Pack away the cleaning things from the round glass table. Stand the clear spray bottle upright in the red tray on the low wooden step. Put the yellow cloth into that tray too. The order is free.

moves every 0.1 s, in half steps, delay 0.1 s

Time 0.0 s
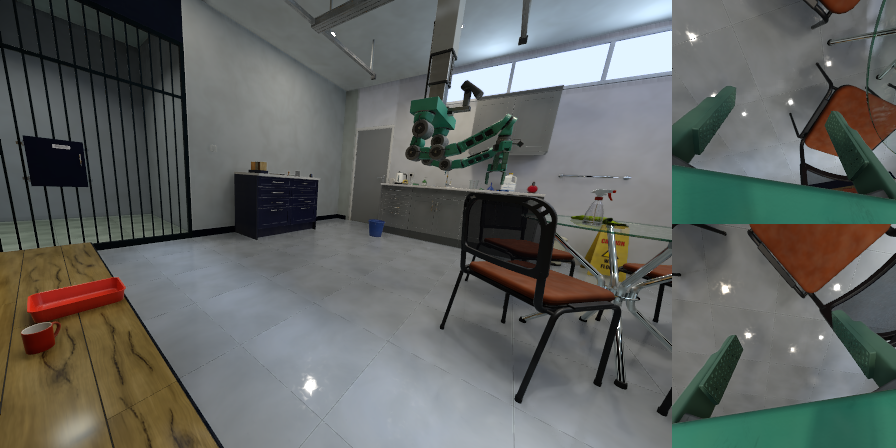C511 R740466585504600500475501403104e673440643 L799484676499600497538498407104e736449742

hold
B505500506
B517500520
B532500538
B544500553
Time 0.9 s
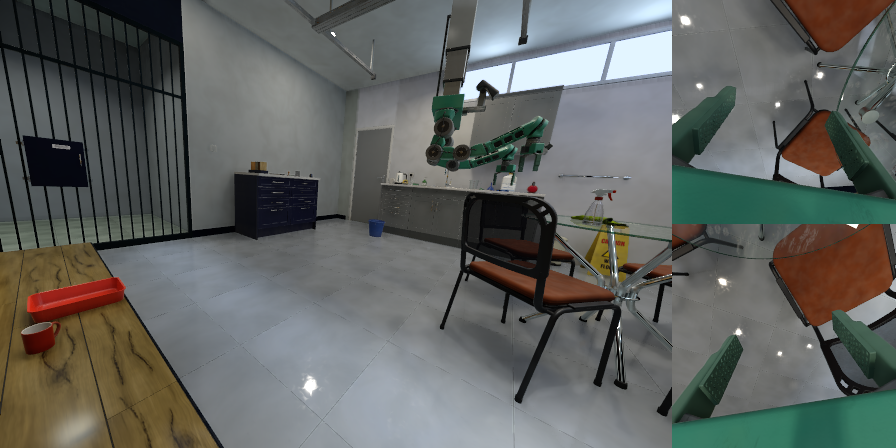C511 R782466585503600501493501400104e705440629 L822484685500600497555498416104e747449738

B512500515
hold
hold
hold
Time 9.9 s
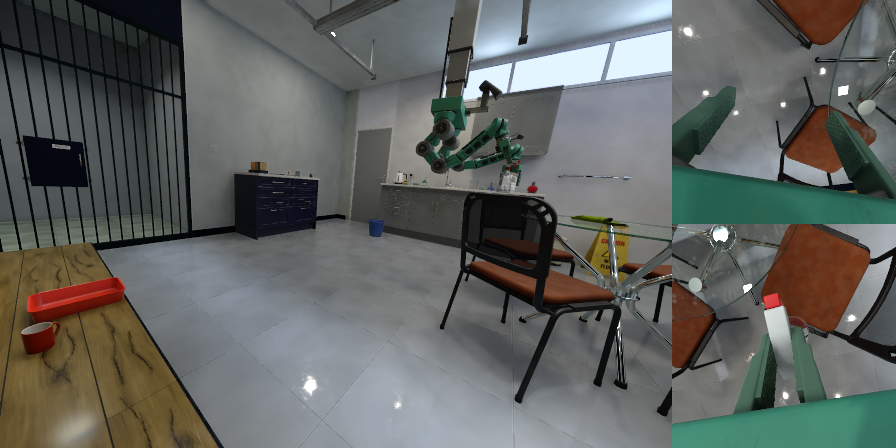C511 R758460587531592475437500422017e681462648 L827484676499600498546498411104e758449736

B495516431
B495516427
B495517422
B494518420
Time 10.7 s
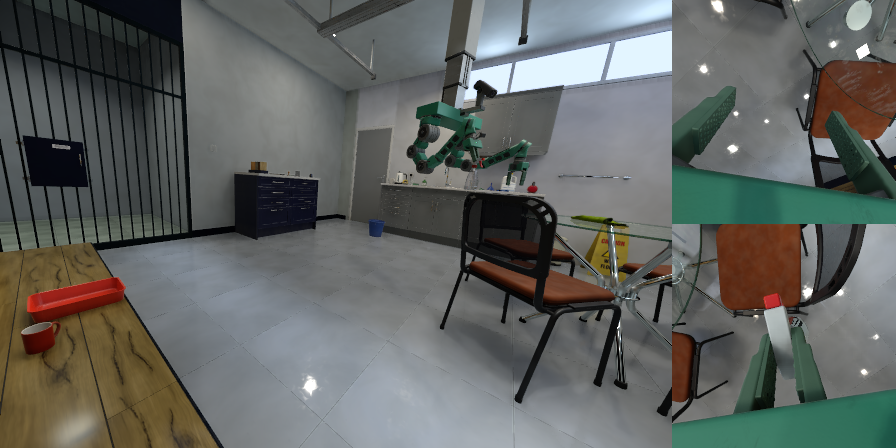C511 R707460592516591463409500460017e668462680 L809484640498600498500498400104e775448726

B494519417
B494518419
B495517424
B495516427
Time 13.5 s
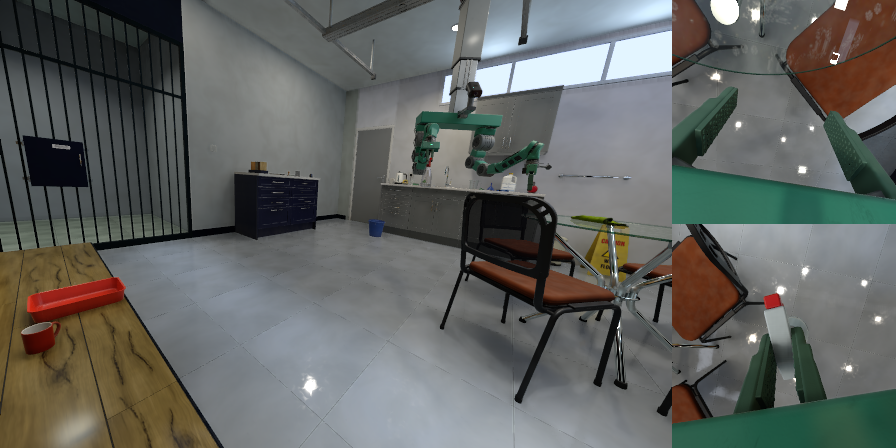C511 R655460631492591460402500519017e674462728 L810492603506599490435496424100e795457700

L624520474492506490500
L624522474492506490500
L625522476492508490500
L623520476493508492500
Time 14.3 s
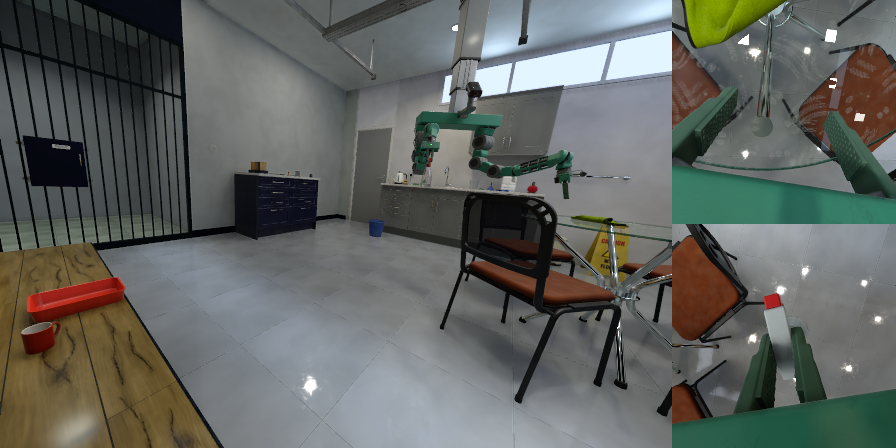C511 R655460631492591460402500519017e674462728 L858501594515597480428497431100e808460690

L624520474492508490500
L624520474492506490500
L619518476492506490500
L607518478492506490500
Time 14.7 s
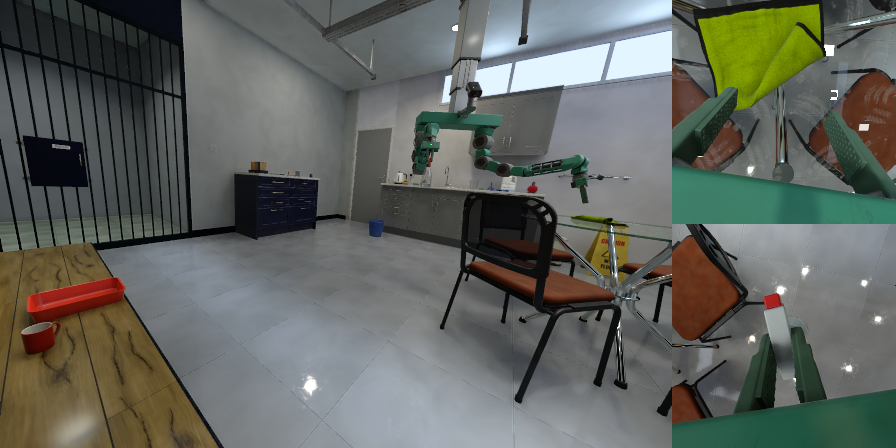C511 R655460631492591460402500519017e674462728 L884505589520595475424498435100e819456683

L585514483493506492500
L561510487
L531504491497502497500
hold
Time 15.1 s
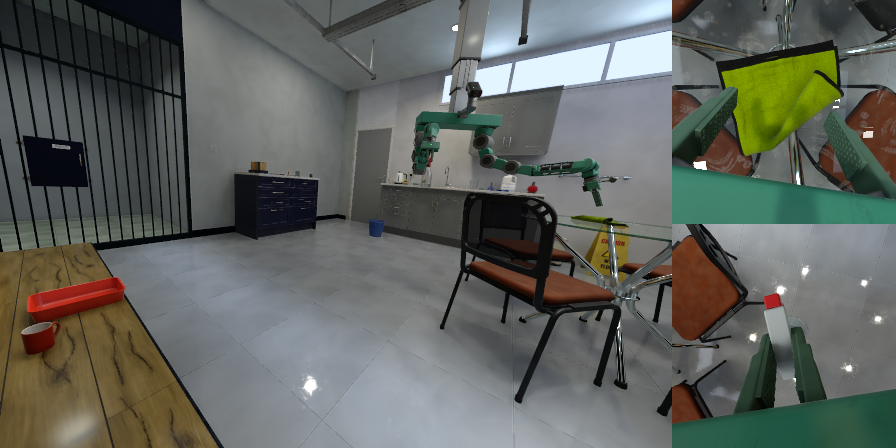C511 R655460631492592460402500519017e674462728 L903508585523593470422500438100e828451678

Le499510498
hold
hold
hold
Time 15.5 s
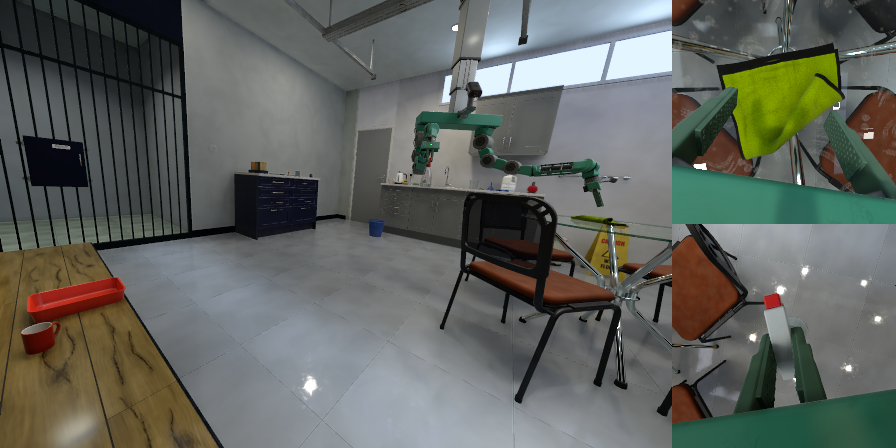C511 R655460631492592461402500519017e674462728 L903508585524592470421500438100e829452678

hold
hold
L499502498
hold
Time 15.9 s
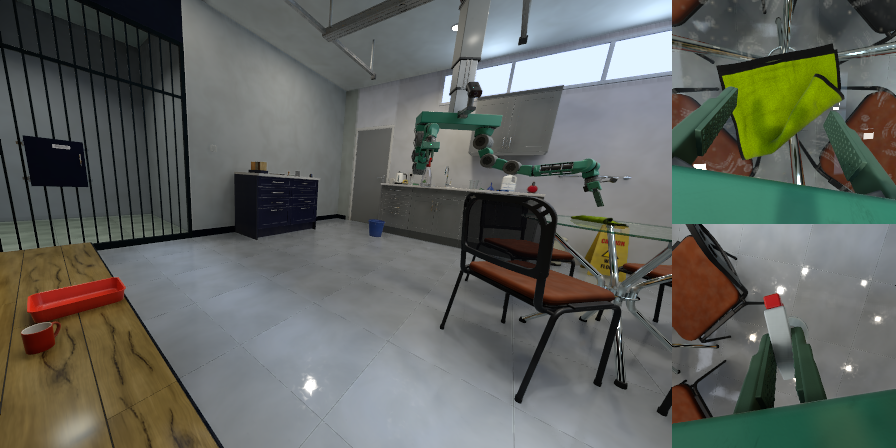C511 R655460631492592460402500519017e674462728 L903508585524592469421500438100e828452678

hold
hold
L500510500
L500532500
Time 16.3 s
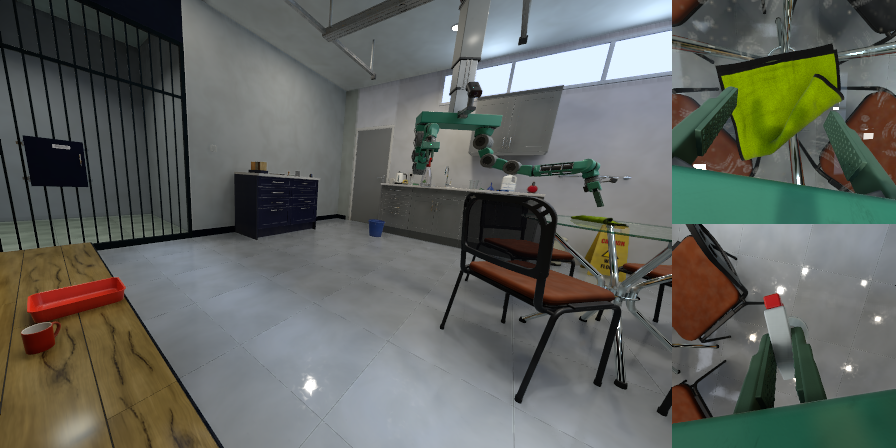C511 R655460631492592460402500519017e674462728 L903508585524592469421500438100e828452678

L500556500
L501568497
L503566497
L502556499502500499500
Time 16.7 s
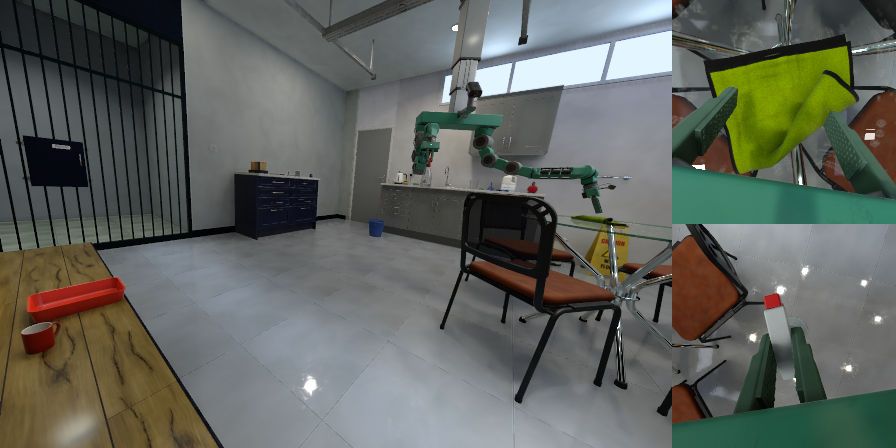C511 R655460631492592460402500519017e674462728 L903520584524592470421500438100e829453677

L502542499
L502528499
L500520500
L500512500
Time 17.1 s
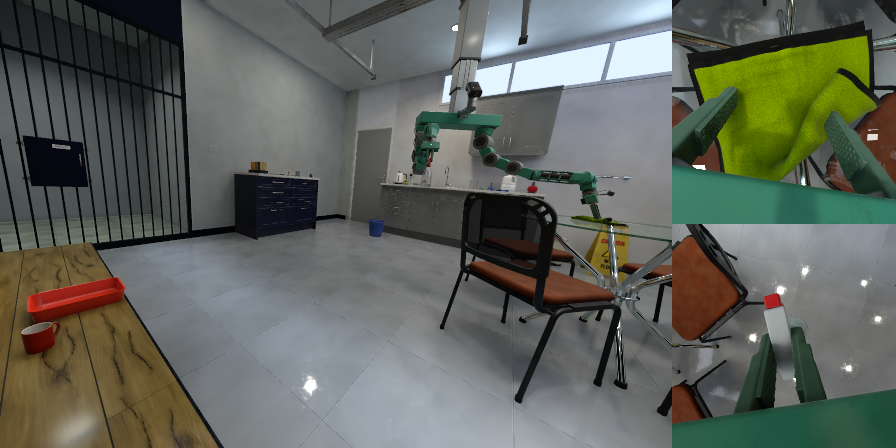C511 R655460631492592460402500519017e674462728 L904528584524592470421500438100e830452675

L498512501
L499510503
hold
L499508503
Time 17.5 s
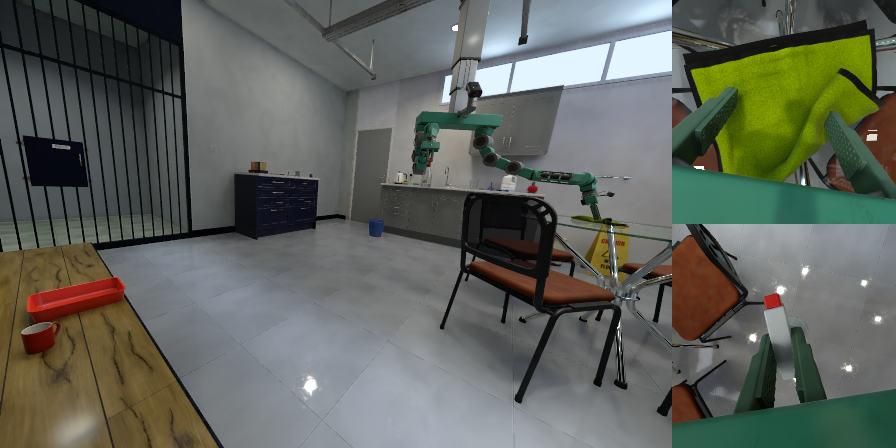C511 R655460631492592460402500519017e674462728 L904529584524592470421500438100e830453675

hold
hold
hold
L497508503502498499490
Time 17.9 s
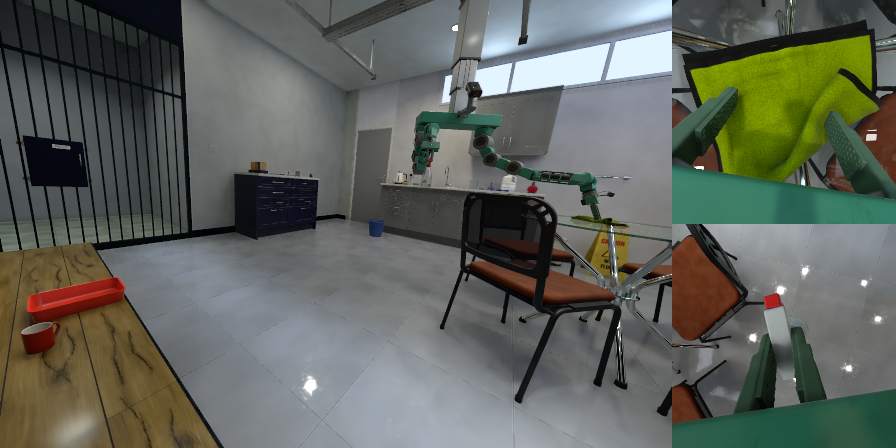C511 R655460631492592460402500519017e674462728 L904529584523592469421500438100e830452675

L497508503502498499490
L497510503502500499490
hold
hold
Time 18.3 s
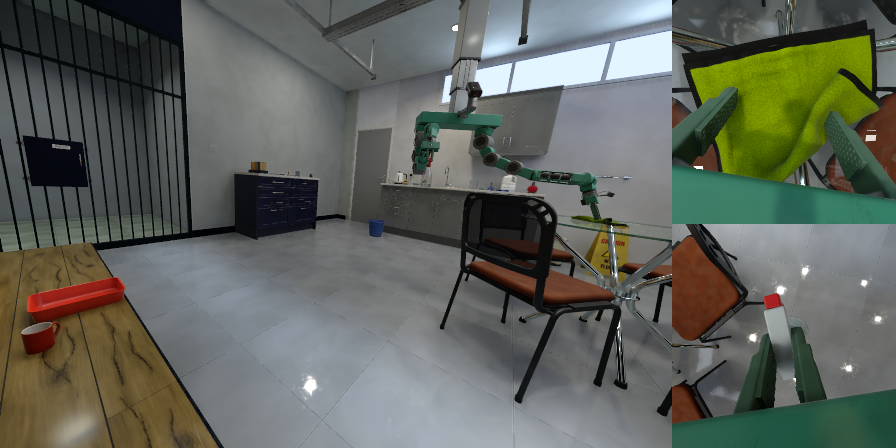C511 R655460631492592460402500519017e674462728 L904529584524592469422499438099e830452675

L498510505502500499490
L499510504502500499490
L499510504502500499490
L499508504502500499490
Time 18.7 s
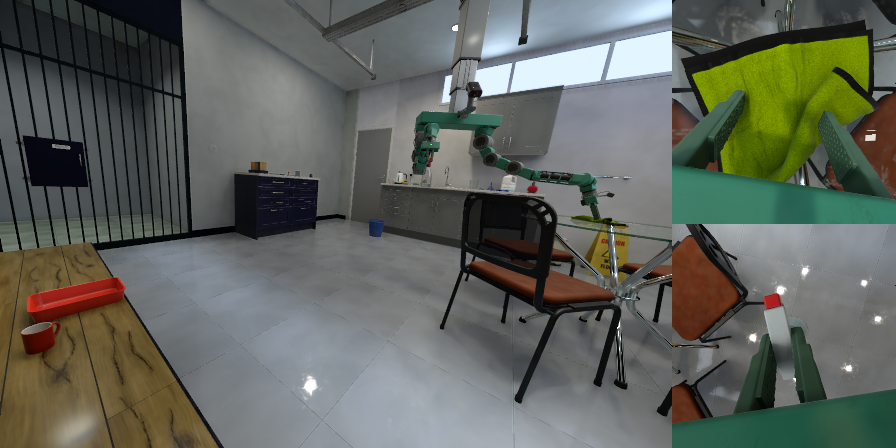C511 R655460631492592460402500519017e674462728 L904530584523592469422499438079e830453675

L498508505502500499490
L499508504502500499490
L499508503502500499490
L499508503502500499490
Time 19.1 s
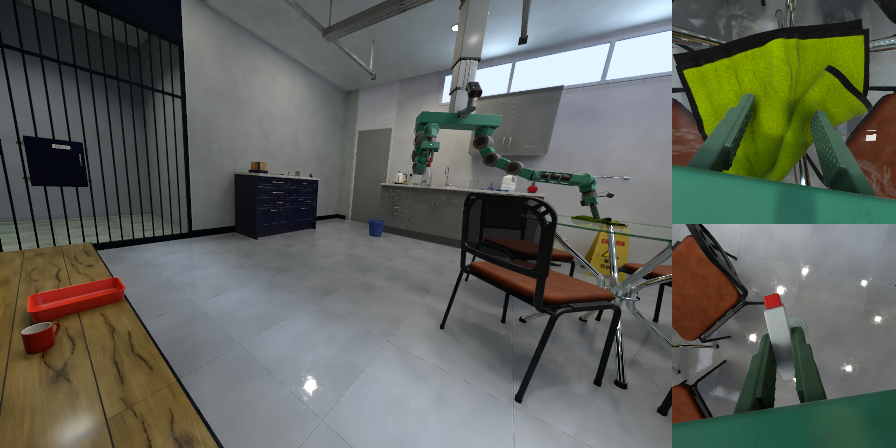C511 R655460631492592460402500519017e674462728 L904530584523592469422499438060e831453675

L499508503502500499490
L499508503502500499490
L499506503502500499490
L499506503500500500490
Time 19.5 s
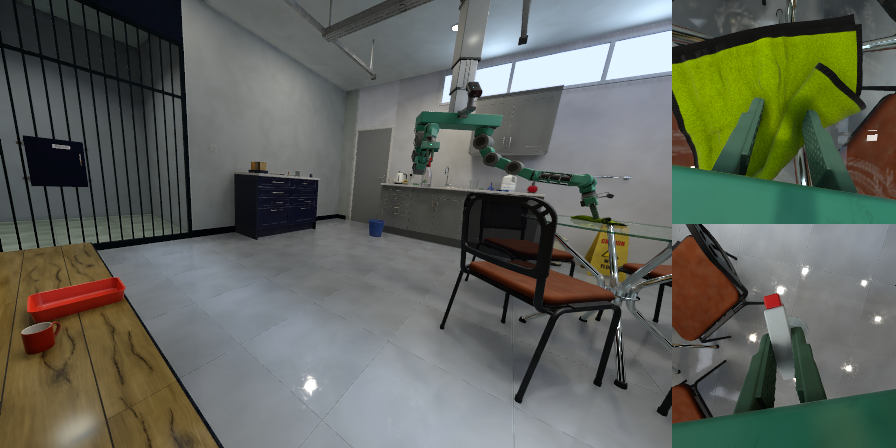C511 R655460631492592460402500519017e674462728 L904531584524592470422500438041e831452675

L499508503500500500490
L499506503502500499490
L499506503502500499490
L498506501500500500490
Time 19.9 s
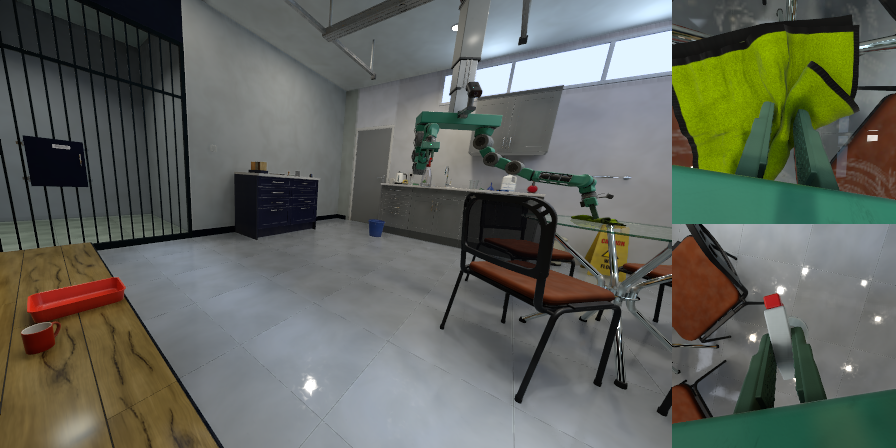C511 R655460631492592460402500519017e674462728 L904532584524592470422500438021e831452675

L499508503500500500491
L501506502500500500494
L501506502500500500495
L499508503500500500495
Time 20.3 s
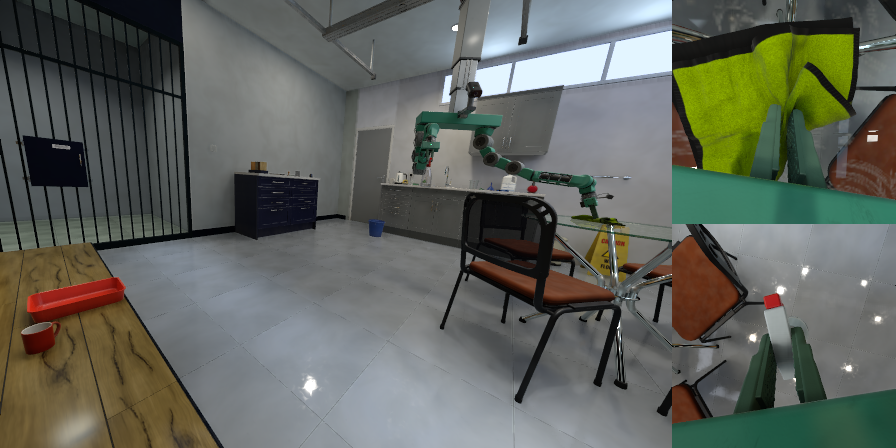C511 R655460631492591460402500519017e674462728 L904532584524592470422500438009e831453675

hold
L499510503
hold
hold
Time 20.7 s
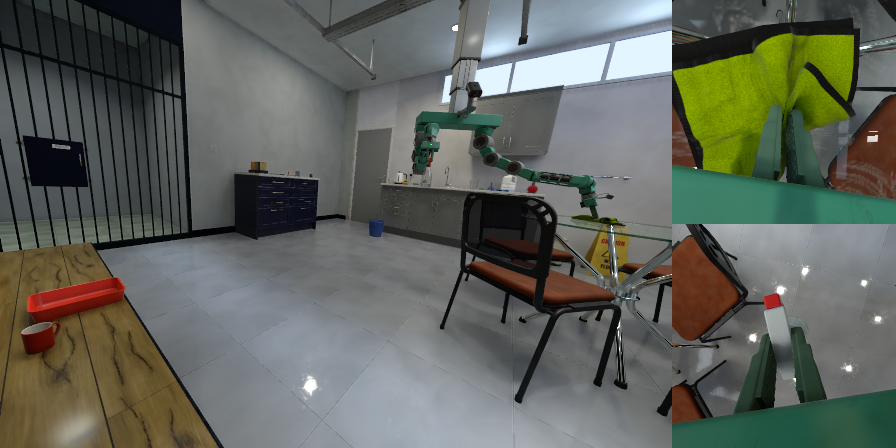C511 R655460631492591460402500519017e674462728 L904532584524592469422500438007e831453675

hold
L497510503
hold
hold
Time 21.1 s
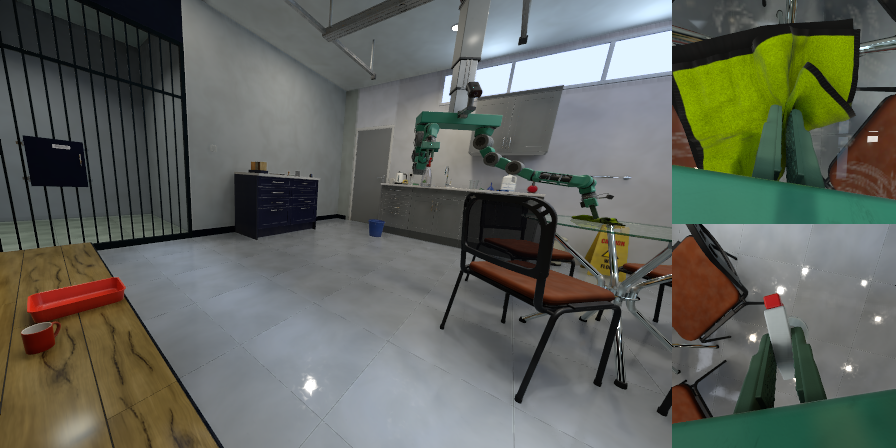C511 R655460631492591460402500519017e674462728 L904532584524592469422500438007e831452675

L495492504
L497468503
L499436503
L499408498
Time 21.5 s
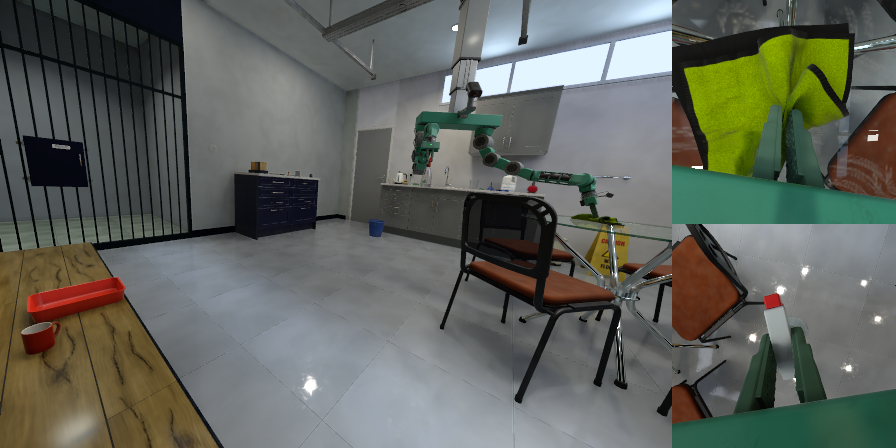C511 R655460631492592461402500519017e674462728 L904529585524592470421500438007e830453676

L494392500
L480392505501502502500
L460400512503506501500
L439414519503510501500
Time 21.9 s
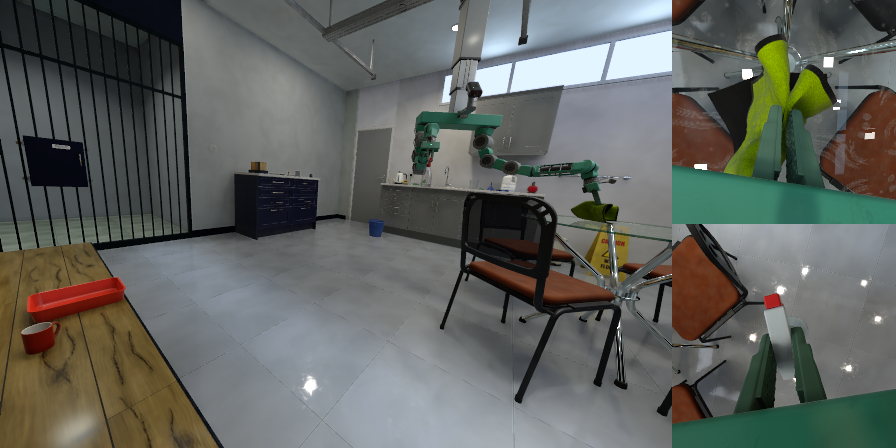C511 R655460631492592461402500519017e674462728 L901507585524592470421500439007e828452678

L416432525501514502500
L405450531501516502500
L397458534503518501500
L397460532503520501500
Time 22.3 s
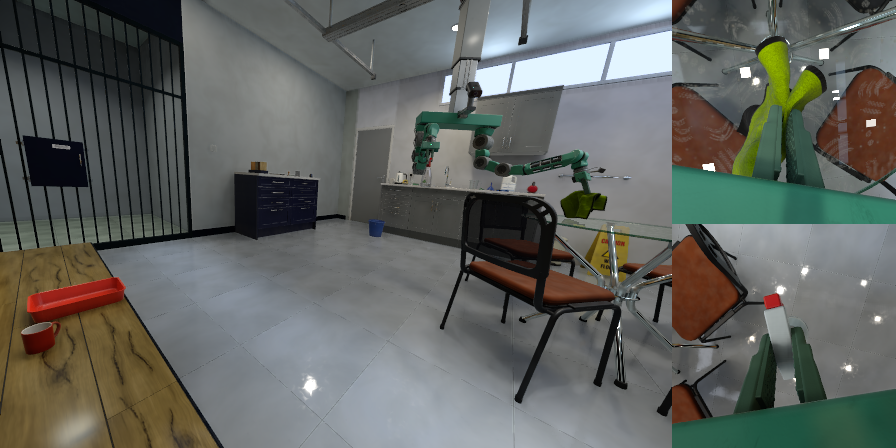C511 R655460631492592461402500519017e674462728 L887495590521592468416501445007e819456685

L397462532501520504500
L397464532501518504500
L395462534501518502500
L395462532501520502500
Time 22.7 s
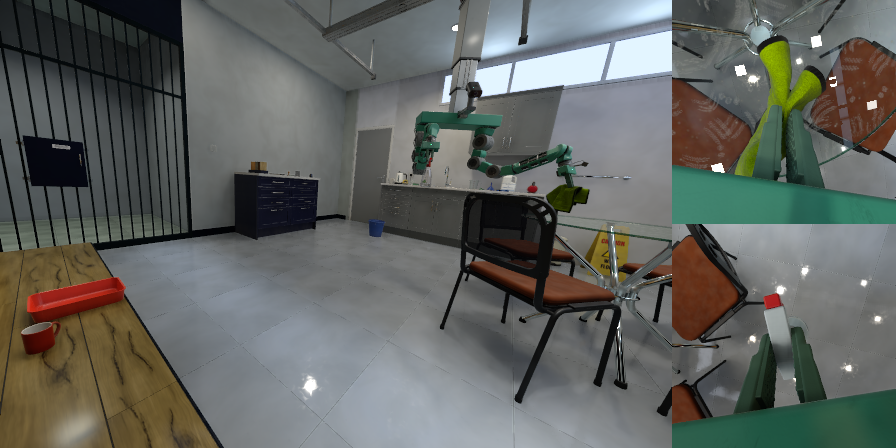C511 R655460631492592461402500519017e674462728 L863486598516593467410501457007e809460694

L395462532501520502500
L395462532501520502500
L395462532501518502500
L395462534501520502500
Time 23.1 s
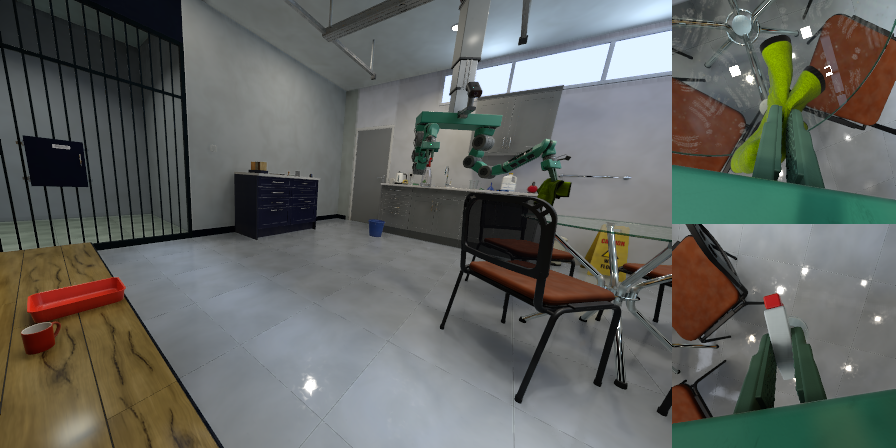C511 R655460631492592461402500519017e674462728 L842478605512593465405501469007e801461704

L397462532501520502500
Re500498500 L395462532501520502500e479498537
L395462532501518502500e483496538
L397462532498520501500e485492537
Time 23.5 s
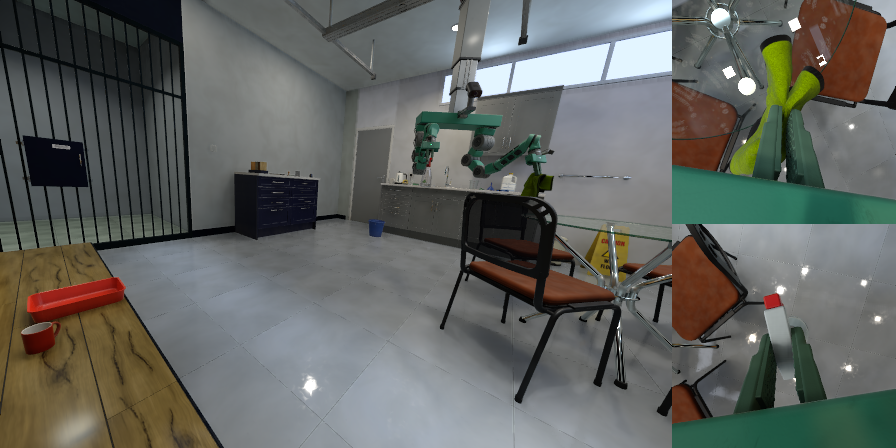C511 R655460631492592461402500519017e674462728 L821471612507593463402500481007e795460712

L399464533498520501500e488492534
L405468531501518502500
L422472525501514502500
L442478516500512500500
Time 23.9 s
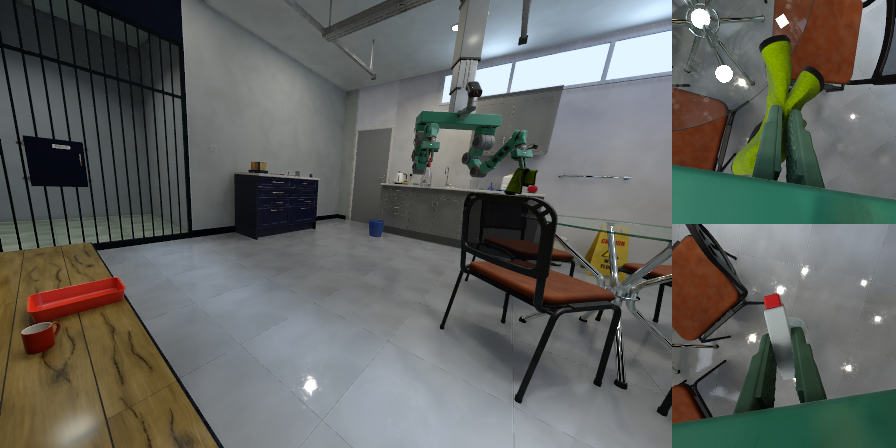C511 R655460631492592461402500519017e674461728 L801463618503592462400500492007e793459719

L467488509
hold
hold
L500502500501502502500
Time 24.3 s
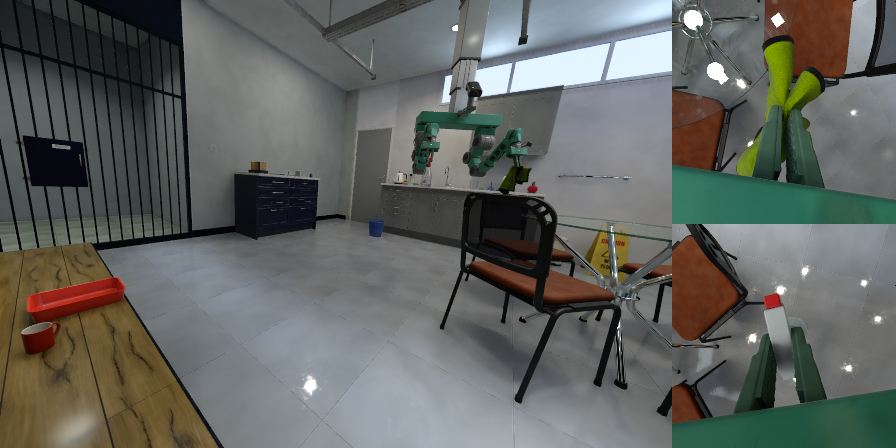C511 R655460631492592460402500519017e674461728 L796461620502592462400501496007e792457721

hold
hold
hold
hold
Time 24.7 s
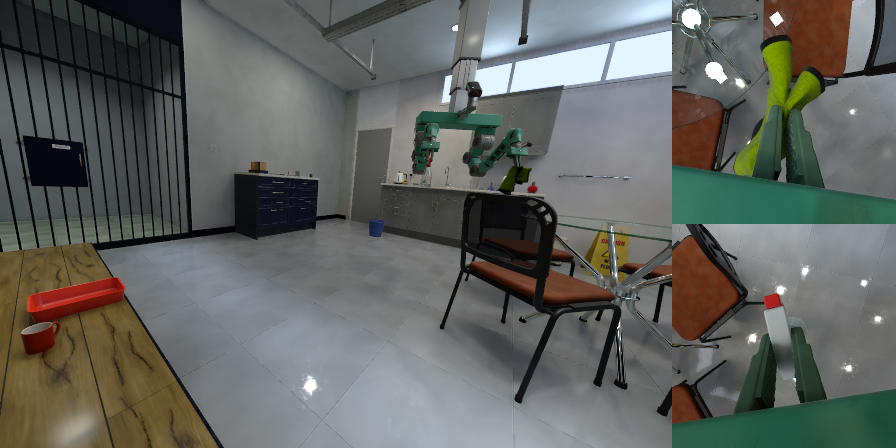C511 R655460631492592460402500519017e674461728 L796461620501592462400500496007e792457721

hold
hold
hold
hold
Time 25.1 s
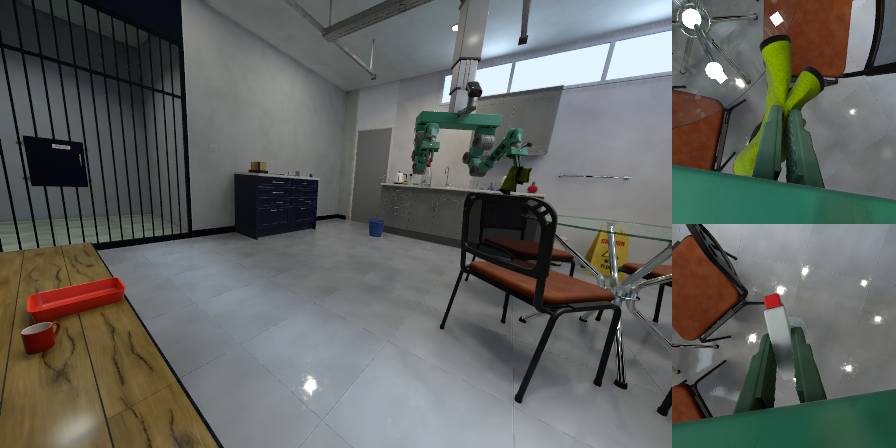C511 R655460631492592460402500519017e674461728 L796461620501592462400500496007e792457721

hold
hold
hold
hold
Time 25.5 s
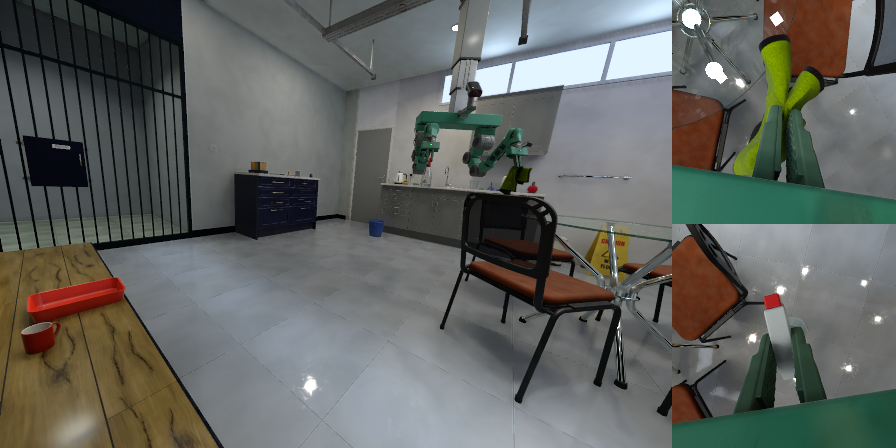C511 R655460631492592460402500519017e674461728 L796461620501592462400500496007e792457721

hold
hold
hold
hold
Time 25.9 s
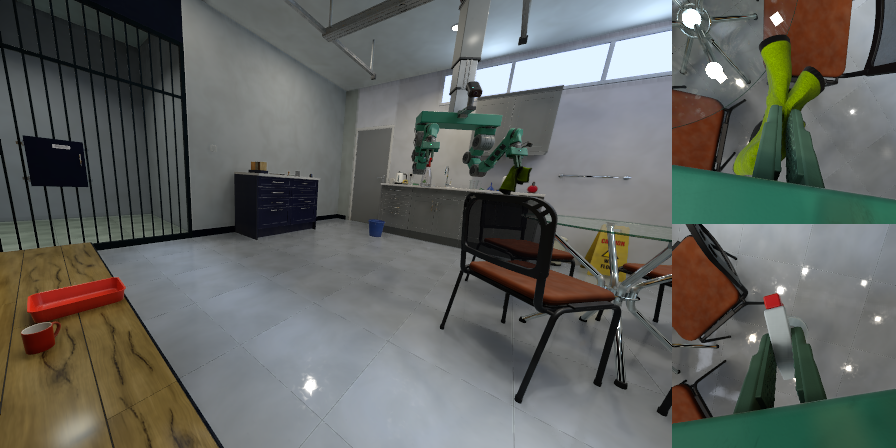C511 R655460631492592460402500519017e674461728 L796461620501592462400500496007e792457721

hold
hold
hold
hold
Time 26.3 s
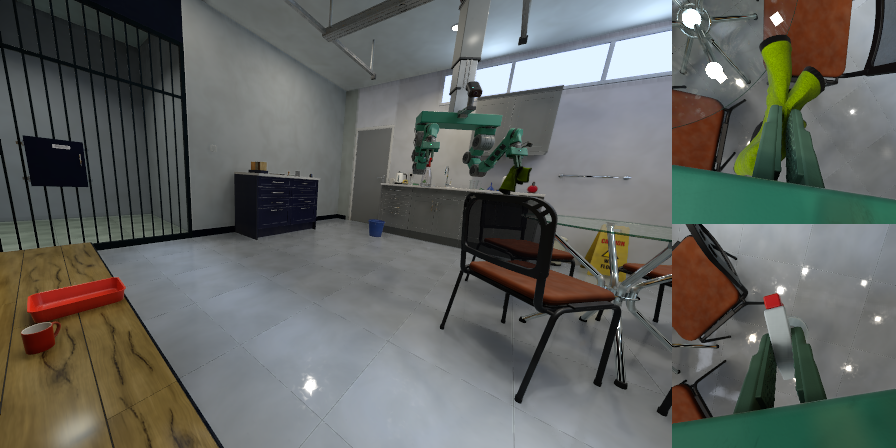C511 R655460631492592460402500519017e674461728 L796461620501592462400500496007e792457721

hold
hold
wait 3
B501493496
B502483490
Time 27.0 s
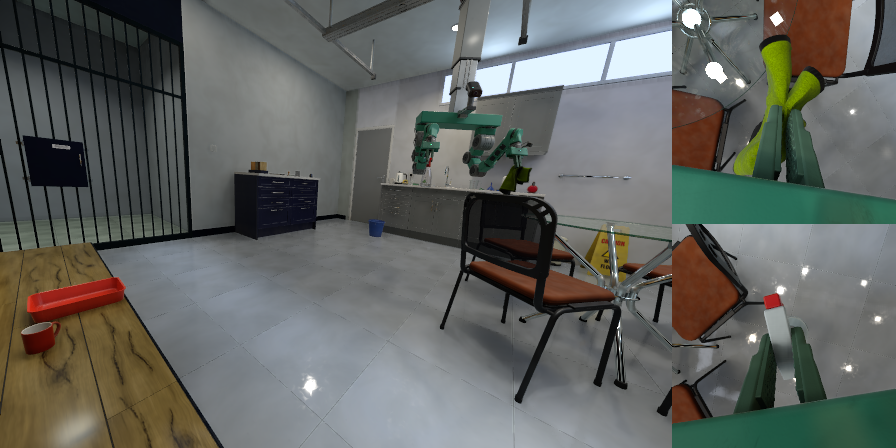C511 R655460631492592460402500519017e674461728 L796461620501592462400500496007e792457721

B503472483
B504461477
B505452472
B505444467
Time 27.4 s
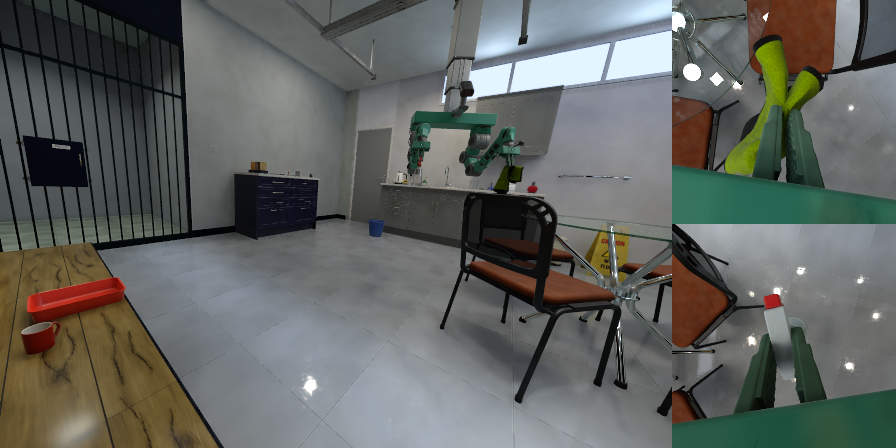C511 R637460635490592461403500525017e663461731 L777461616499592462400500502007e781457718

B505438463
L496500501 B505435461
B505433460
L498500501498504501500 B505434461
